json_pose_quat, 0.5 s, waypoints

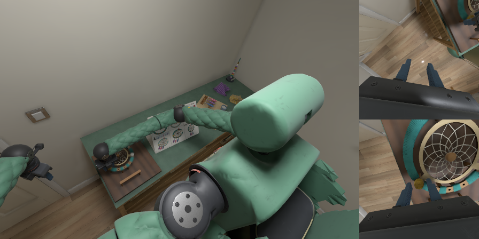R 557 335 102, 0 0 -100, 1 -100 0, 38. L 585 595 286, 0 0 -100, -75 -66 0, 42. Base. Camera 62 371 1130, 43 -49 -76, -61 -78 16
{"right": {"position": [0.557, 0.335, 0.102], "rotation": [0.001, 1.000, 0.007, -0.001], "gripper": 0.038}, "left": {"position": [0.585, 0.595, 0.286], "rotation": [0.002, 0.911, -0.412, 0.001], "gripper": 0.042}, "base": [0.000, 0.000, 0.000]}

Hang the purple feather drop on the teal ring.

{"right": {"position": [0.558, 0.331, 0.127], "rotation": [0.002, 1.000, 0.007, -0.001]}}
